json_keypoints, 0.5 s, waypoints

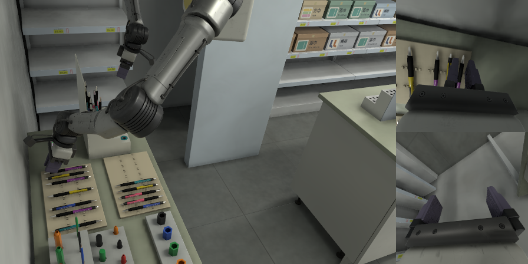R 303 -220 143, 31 -4 -95, 13 99 0, 94. L 513 281 41, 41 12 -90, 27 -96 0, 17. Base. Camera 249 1186 871, -17 -79 -59, -98 12 12
{"right": {"points": [266.3, -215.1, 257.1, 295.3, -276.8, 143.1, 310.7, -163.8, 142.9]}, "left": {"points": [464.0, 267.3, 149.7, 518.3, 263.3, 41.1, 508.1, 299.0, 41.1]}, "base": [0.0, 0.0, 0.000]}

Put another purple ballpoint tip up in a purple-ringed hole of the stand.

{"right": {"points": [266.2, -215.3, 257.2, 295.3, -276.9, 143.2, 310.6, -164.0, 143.1]}, "left": {"points": [463.8, 265.6, 137.2, 515.8, 269.8, 28.7, 510.3, 289.1, 28.7]}, "base": [0.0, -0.1, 0.000]}
